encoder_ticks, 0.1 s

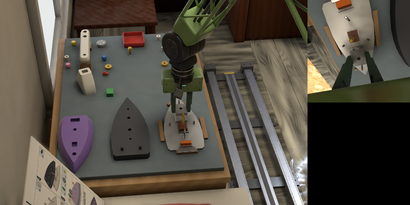R joints 4 36 115 1 29 -142, 766 -43 50, 0 1 -100, 67 74 0, 33. Torso joints 586. Base. Camera 49 839 1054, 52 -55 -65, -73 -68 0
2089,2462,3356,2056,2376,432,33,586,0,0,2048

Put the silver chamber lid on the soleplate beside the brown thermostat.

2088,2466,3358,2057,2370,430,24,586,0,0,2048
